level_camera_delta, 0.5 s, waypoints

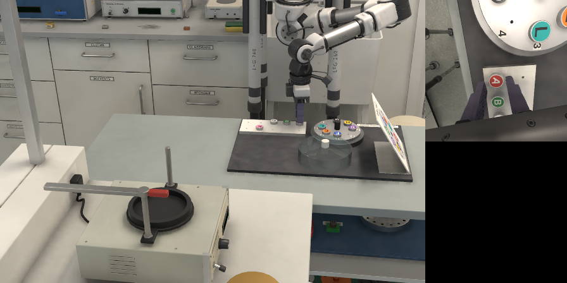R 251 860 1783, 1 100 1, -1 1 -100, 31. Camera 909, -2 47 88, 100 4 0

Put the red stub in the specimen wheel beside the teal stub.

R501515500500500500500
